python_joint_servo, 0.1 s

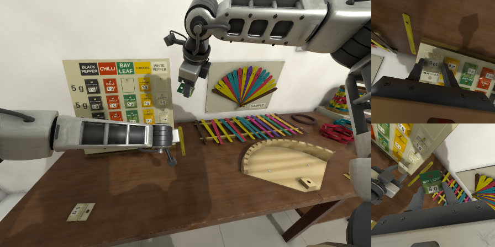R joints 136 44 -113 101 -87 81 8, 515 -228 294, 53 -14 -84, 58 -66 47, 45. L joints 101 -4 -114 85 -131 60 -81, 540 -123 82, 73 -20 -65, 22 97 -4, 45. Torso joints 326. Base. Camera 122 -37 421, 77 -35 -53, -41 -91 0
right.servo_j([2.369, 0.760, -1.980, 1.762, -1.526, 1.413, 0.132])
right.gripper.move(0.045)
left.servo_j([1.758, -0.078, -1.986, 1.481, -2.290, 1.045, -1.417])
left.gripper.move(0.045)
torso.move(0.326)
base.move(0.000, 0.000, 0.000)

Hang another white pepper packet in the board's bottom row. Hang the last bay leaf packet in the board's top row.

right.servo_j([2.372, 0.748, -1.976, 1.727, -1.543, 1.409, 0.152])
right.gripper.move(0.042)
left.servo_j([1.756, -0.104, -1.997, 1.441, -2.283, 1.024, -1.469])
left.gripper.move(0.042)
